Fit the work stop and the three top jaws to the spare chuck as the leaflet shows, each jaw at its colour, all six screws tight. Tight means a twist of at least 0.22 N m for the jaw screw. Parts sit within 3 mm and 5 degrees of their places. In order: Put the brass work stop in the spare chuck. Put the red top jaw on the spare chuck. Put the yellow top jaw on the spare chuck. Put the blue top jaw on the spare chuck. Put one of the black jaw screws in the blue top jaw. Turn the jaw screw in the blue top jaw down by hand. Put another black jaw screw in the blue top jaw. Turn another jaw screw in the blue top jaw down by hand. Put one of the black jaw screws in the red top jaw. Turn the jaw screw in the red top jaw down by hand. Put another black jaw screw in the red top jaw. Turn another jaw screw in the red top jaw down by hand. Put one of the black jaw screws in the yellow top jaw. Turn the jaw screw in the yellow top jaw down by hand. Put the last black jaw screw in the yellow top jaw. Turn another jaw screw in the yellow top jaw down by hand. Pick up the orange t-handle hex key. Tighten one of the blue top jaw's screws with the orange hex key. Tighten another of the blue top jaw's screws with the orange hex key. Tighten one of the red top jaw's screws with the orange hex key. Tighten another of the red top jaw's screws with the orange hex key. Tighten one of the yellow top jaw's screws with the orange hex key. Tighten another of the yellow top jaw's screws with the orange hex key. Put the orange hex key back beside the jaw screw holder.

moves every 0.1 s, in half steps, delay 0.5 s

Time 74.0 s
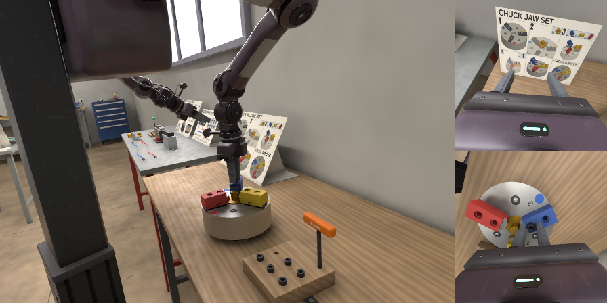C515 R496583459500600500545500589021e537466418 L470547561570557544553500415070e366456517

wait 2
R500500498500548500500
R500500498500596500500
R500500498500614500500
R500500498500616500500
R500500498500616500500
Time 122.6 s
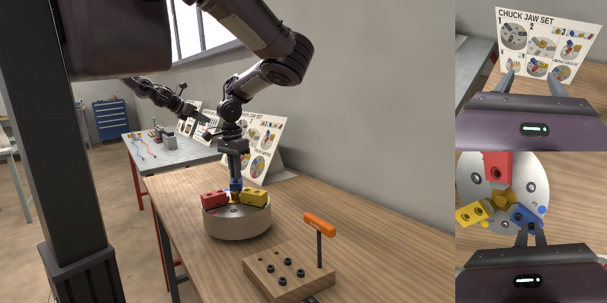C515 R497583468500600499439500580019e530497404 L470547561570557544553500415070e366456517

hold
R501484494500496500505e507488505
R504472487500486500500e519472505
R511472468500466500500e538458496
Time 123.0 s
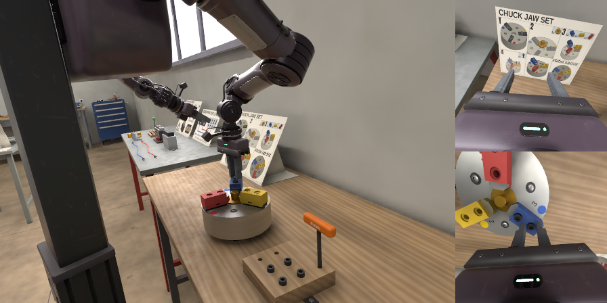C515 R497583468500600500440500580022e530497404 L470547561570557543553500415070e366456517

R517480442500444500500e542468473
R524488421500428500500e544480446
R527496408500418500500
R531500404500414500500
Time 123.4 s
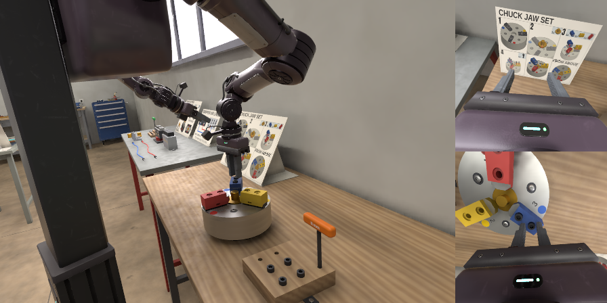C515 R497581467500600500438500578022e531496404 L470547561570557544553500415070e366456517

R528500402498412500500
R528500402498412500500
R529500404500412500500
R529498404500412500500e525458417
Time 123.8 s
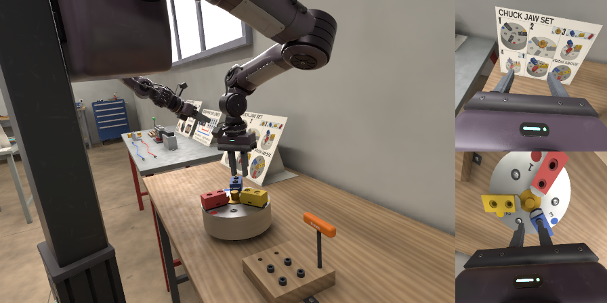C515 R501577454500600500410500543027e540490397 L470547561570557543553500415070e366456517

R528498402500412500500e519454416
R531500404500412500500
R530504402500410500500
R528508402500412500500
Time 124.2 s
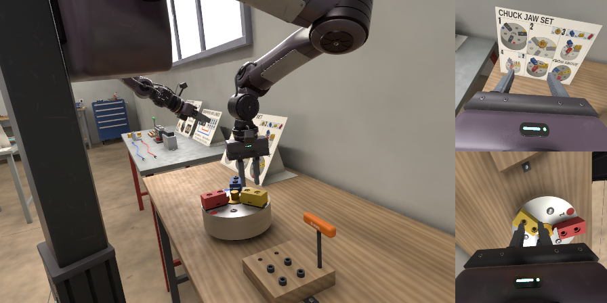C515 R508578433500600500403500478027e548484379 L470547561570557544553500415070e366456517

R527514406500412500500
R526528413500410500500
R524544421500412500500
R517556442500420500500
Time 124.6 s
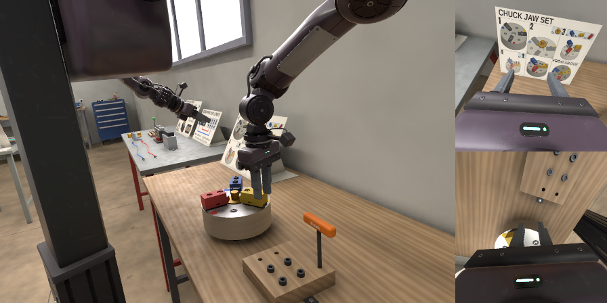C515 R514578412500600500437500422027e552475360 L470547561570557543553500415070e366456517

R510560464500434500500
R505554483500456500500
R501540494500478500500
R500520498
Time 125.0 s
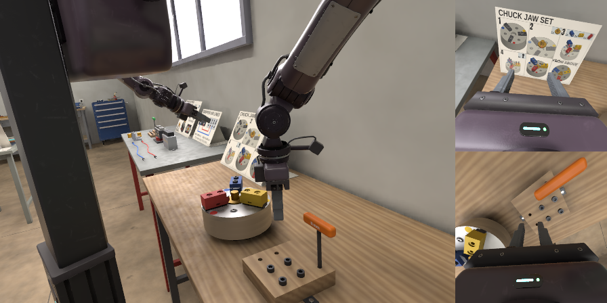C515 R520582393500600500499500400027e548468340 L470547561570557544553500415070e366456517

R497506496
hold
hold
R498510500
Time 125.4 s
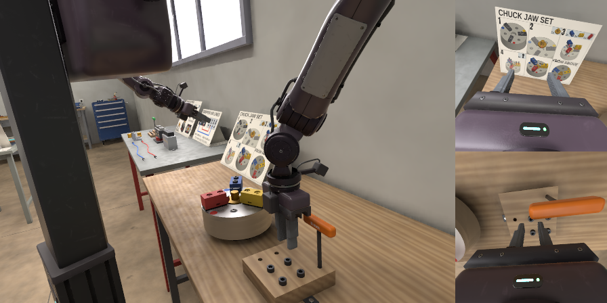C515 R522595386500600500540500408027e547470338 L470547561570557544553500415070e366456517

R498522500502500500500
R498530500
R498530498
R500526498
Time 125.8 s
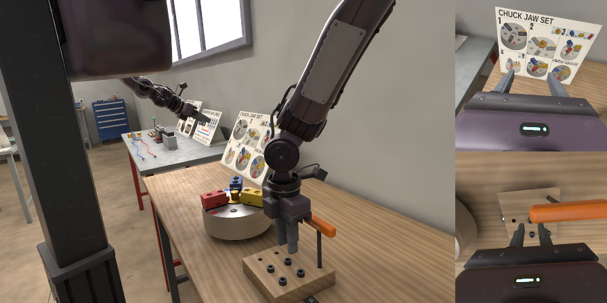C515 R522596386500600500541500409027e547471339 L470547561570557544553500415070e366456517

R500522498
R500514498
hold
hold
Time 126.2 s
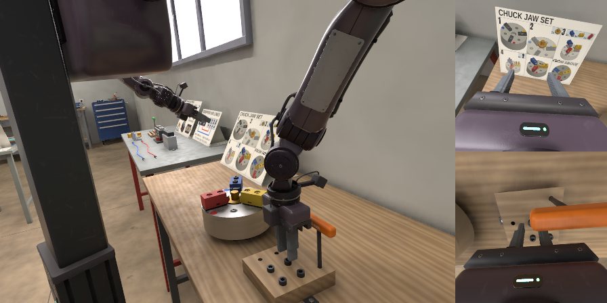C515 R522601386500600500541500409027e547474341 L470547561570557544553500415070e366456517

R498498498500500500472
hold
hold
hold
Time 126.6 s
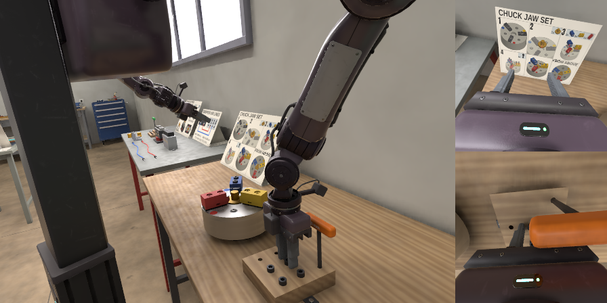C515 R522606386500600500541500409027e547477344 L470547561570557544553500415070e366456517

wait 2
R500498498
R500488498
R500474498
R499460496
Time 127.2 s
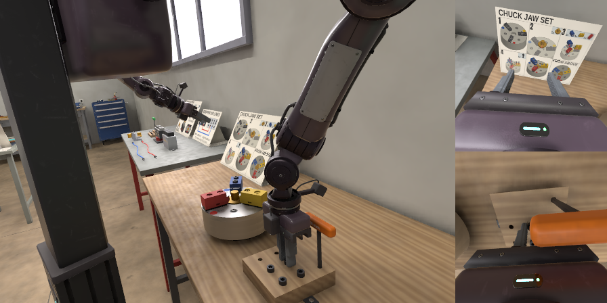C515 R522605386500600500541500409013e547477344 L470547561570557544553500415070e366456517

R500452498
R500456498
R500466498
R500482498
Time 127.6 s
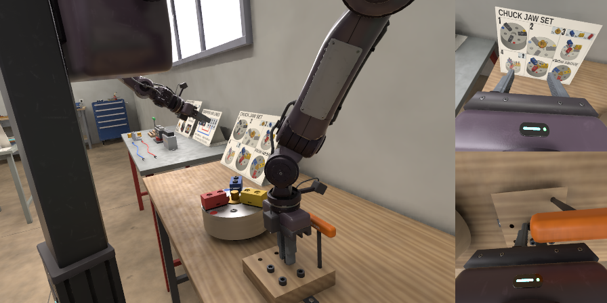C515 R522604386500600500541500409013e547476343 L470547561570557544553500415070e366456517

hold
hold
hold
R498500498
